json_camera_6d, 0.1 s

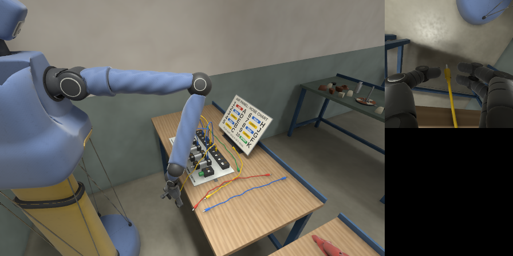R -115 457 1214, -1 73 68, -62 -54 56, 30, tips 0 -27 159, 15 26 160, -15 25 160. Base. Camera 1847, -2 -82 -57
{"arm": {"position": [-0.115, 0.457, 1.214], "rotation": [-0.781, 0.419, -0.463, -0.624, -0.540, 0.564], "gripper": 0.030, "thumb": [0.000, -0.027, 0.159], "index": [0.015, 0.026, 0.160], "middle": [-0.015, 0.025, 0.160]}, "base": [0.000, 0.000, 0.000]}

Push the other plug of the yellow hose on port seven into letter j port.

{"arm": {"position": [-0.106, 0.461, 1.225], "rotation": [-0.790, 0.403, -0.462, -0.612, -0.549, 0.569], "gripper": 0.031, "thumb": [0.000, -0.028, 0.159], "index": [0.015, 0.026, 0.160], "middle": [-0.015, 0.026, 0.161]}, "base": [0.000, 0.000, 0.000]}
